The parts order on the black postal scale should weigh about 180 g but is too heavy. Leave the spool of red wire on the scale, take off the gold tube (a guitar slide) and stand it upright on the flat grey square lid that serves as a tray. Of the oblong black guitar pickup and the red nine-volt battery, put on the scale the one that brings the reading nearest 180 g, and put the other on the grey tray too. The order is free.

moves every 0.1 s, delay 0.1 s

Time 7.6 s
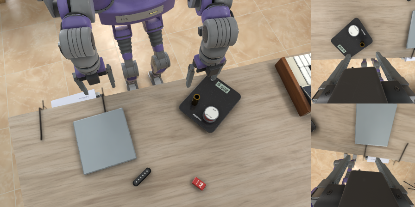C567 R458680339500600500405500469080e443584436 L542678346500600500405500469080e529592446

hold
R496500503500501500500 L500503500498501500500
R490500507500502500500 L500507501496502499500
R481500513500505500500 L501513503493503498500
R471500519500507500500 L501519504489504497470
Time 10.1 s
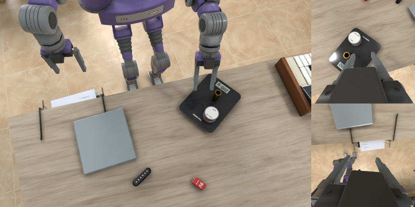C567 R431680356500600500400500491080e441580452 L551702350500588452400500501050e530586457

L529501500500512500500
L521500500500509500500
L513500501500506500500
L506500500
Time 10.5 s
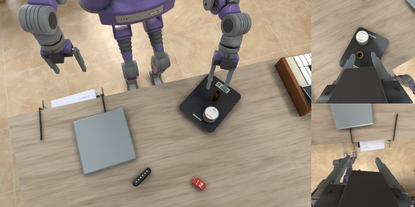C567 R431680356500600500400500491080e441580452 L562702350491588452401499517050e535588455

L503500500500501499500
hold
L501500500
hold
hold
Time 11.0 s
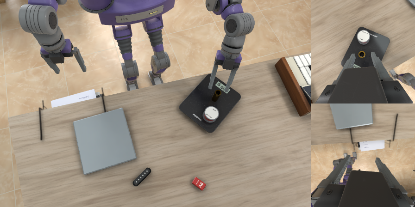C567 R431680356500600500400500491080e441580452 L563702350491588453402500519050e536589454

hold
L502510502
L504520502
L503526496
R500500500 L501528491
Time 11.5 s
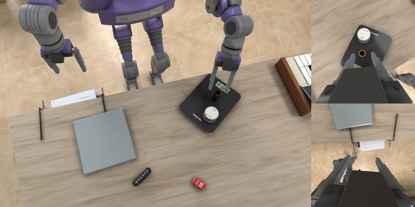C567 R431680356500600500400500491080e441580452 L564707351491588452402500519050e537590452

L499522491
L499514493
L499508496
L500505498
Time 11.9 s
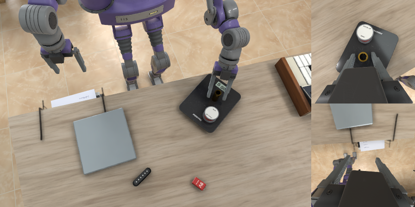C567 R431680356500600500400500491080e441580452 L564716347491588453402500519050e540596444

L500502499
hold
L500500500
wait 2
L500500500500500500460
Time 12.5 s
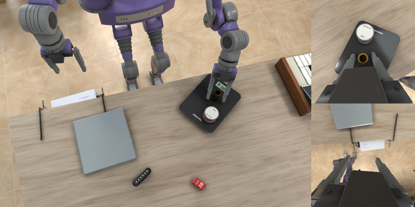C567 R431680356500600500400500491080e441580452 L564718347491588453402500519050e541596443

L500500500500500500460
L500500500500500500460
L500500500500500500467
hold
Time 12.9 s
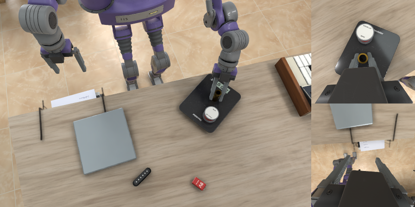C567 R431680356500600500400500491080e441580452 L564718347491588453402500519025e541596443

hold
hold
hold
L497491499
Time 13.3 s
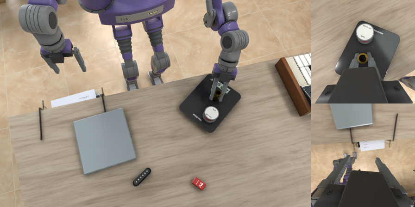C567 R431680356500600500400500491080e441580452 L564718347491588453402500519024e541596443

L493480496
L485472492501499500500
L475469487
L465477482500498500500
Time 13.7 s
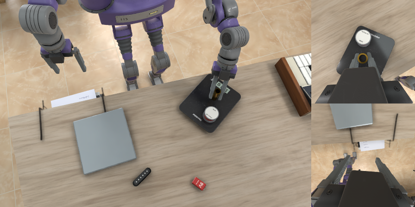C567 R431680356500600500400500491080e441580452 L561710345491588453402500518024e538593447

L459489478500498501500
L456496477500498501500
L455499477500497500500
L455500477501497500500
